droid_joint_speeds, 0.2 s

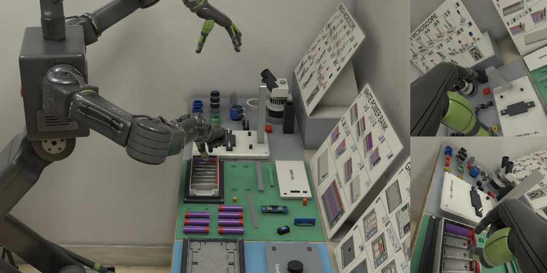R joints 84 57 -105 120 62 -21 17, 436 -84 849, 17 25 -95, 48 82 30, 11, tips 15 29 124, 15 65 126, 6 44 74, -10 40 66, -21 39 59. L joints 113 28 -80 101 78 -95 71, 490 68 1116, 0 0 -100, -100 0 0, 96, tips 15 12 123, 21 -106 124, 4 -106 125, -13 -107 122, -28 -104 102. Torso joints 355. Base. Camera 112 -1842 1743, 16 89 -43, 98 -17 1

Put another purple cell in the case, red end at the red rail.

[-0.85, 0.21, 0.95, 0.46, -1.57, -1.16, 1.80, 0.89, 0.000, 0.000, 0.000, 0.000, 0.000, 0.000, 0.000, 0.000, 0.000, 0.000, 0.000, 0.000, 0.000, 0.000, 0.000, -0.01, 0.01, 0.00, 0.01, -0.01, 0.01, 0.00, 0.00, 0.000, 0.000, 0.000, 0.000, 0.000, 0.000, 0.000, 0.000, 0.000, 0.000, 0.000, 0.000, 0.000, 0.000, 0.000, 0.004, 0.000, 0.000, 0.00]
